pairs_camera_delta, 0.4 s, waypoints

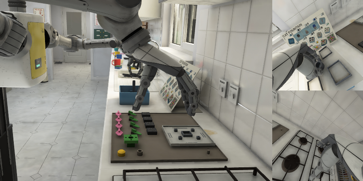R 62 36 560, -3 97 25, 100 5 -7, 104, tips 9 -10 133, 25 112 135, 6 113 135, -11 113 131. L -13 -108 1558, -12 98 15, -99 -11 -13, 22, tips 16 -32 133, 26 -70 135, 7 -69 135, -11 -47 60. Base. Camera 479, 3 -97 -25

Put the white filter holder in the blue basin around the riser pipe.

R: position x=+1 y=+2 z=-2 rotation rx=+0.1 ry=+0.0 rz=+0.0 middle middle_x=+0 middle_y=+0 middle_z=+0 | L: position x=+0 y=+0 z=-3 rotation rx=+0.2 ry=+0.0 rz=+0.1 grip=-15 thumb thumb_x=+2 thumb_y=-28 thumb_z=-11 index index_x=-3 index_y=+17 index_z=-6 middle middle_x=-1 middle_y=+13 middle_z=-6 ring ring_x=+0 ring_y=+1 ring_z=+0 | base forward=+0 left=+26 turn_left=-0.2
